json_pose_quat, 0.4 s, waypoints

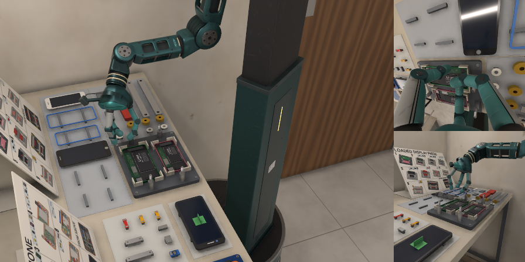R 166 390 71, -24 25 -94, 28 -91 -31, 31, tips 0 -27 152, -10 -6 134, -28 16 152. Base. Camera -661 1200 1030, 43 -64 -63, -82 -58 3
{"arm": {"position": [0.166, 0.390, 0.071], "rotation": [0.146, -0.971, -0.160, 0.098], "gripper": 0.031, "thumb": [0.000, -0.027, 0.152], "index": [-0.010, -0.006, 0.134], "middle": [-0.028, 0.016, 0.152]}, "base": [0.000, 0.000, 0.000]}

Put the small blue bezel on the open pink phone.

{"arm": {"position": [0.293, 0.390, 0.054], "rotation": [0.022, -0.974, -0.224, 0.016], "thumb": [0.000, -0.028, 0.152], "index": [-0.010, -0.006, 0.133], "middle": [-0.028, 0.017, 0.152]}}
